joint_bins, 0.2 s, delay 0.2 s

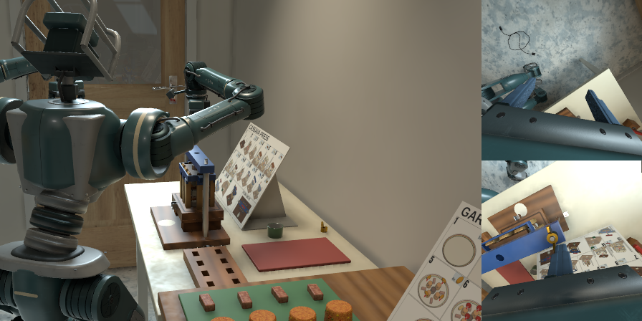R joints 110 39 -92 91 -75 100 -57, 482 -187 272, 1 -1 -100, 94 35 1, 0. L joints 120 52 -97 98 -69 104 -65, 440 263 306, 0 0 -100, 93 -37 0, 98. Torso joints 301. Base. Camera -1204 -772 658, 94 24 -26, 25 -97 3

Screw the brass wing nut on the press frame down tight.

129 127 130 134 130 128 134 74 128 128 128 128 128 128 128 226 128 128 128 128
